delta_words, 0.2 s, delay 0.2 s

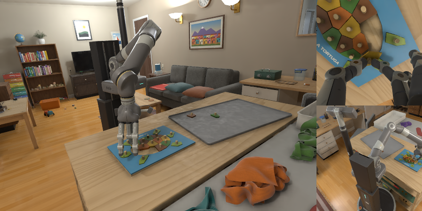R -145 403 734, 0 100 1, -8 1 -100, 8, tips 0 -17 176, 30 101 173, 0 14 178, -30 102 173. Base. Camera 476, -2 32 95, 100 8 0

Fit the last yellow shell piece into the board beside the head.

R left 2 down 1 near 2 tipnear 1 close 8t500504499i500497501m500494498r500497501 B500500500
